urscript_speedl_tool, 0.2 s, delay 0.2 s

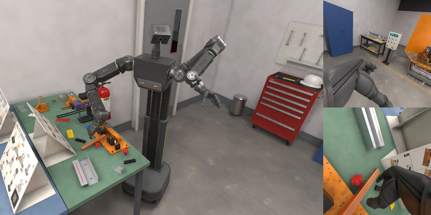R -386 911 1142, -5 86 51, -65 36 -67, 30, tips 13 10 105, 13 69 105, 5 37 62, -8 34 56, -18 33 50. L 327 495 968, 9 61 -78, -99 -2 -13, 81, tips 13 10 103, 18 -89 104, 3 -89 105, -11 -90 102, -24 -88 86. Base. Camera 1009, 5 49 87, 99 -10 0

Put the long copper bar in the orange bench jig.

speedl(in_tool([0.076, 0.044, 0.077, 0.06, 0.06, -0.09]), a=5) # right
rq_move(165) # right
set_thumb([0.000, 0.000, 0.000]) # right
set_index([0.000, 0.000, 0.000]) # right
set_middle([0.000, 0.000, 0.000]) # right
set_ring([0.000, 0.000, 0.000]) # right
set_little([0.000, 0.000, 0.000]) # right
speedl(in_tool([0.001, -0.001, 0.003, 0.00, 0.00, 0.00]), a=5) # left
rq_move(0) # left
set_thumb([0.000, 0.000, 0.000]) # left
set_index([0.000, 0.000, 0.000]) # left
set_middle([0.000, 0.000, 0.000]) # left
set_ring([0.000, 0.000, 0.000]) # left
set_little([0.000, 0.000, 0.000]) # left
set_base([0.000, 0.000, 0.00])
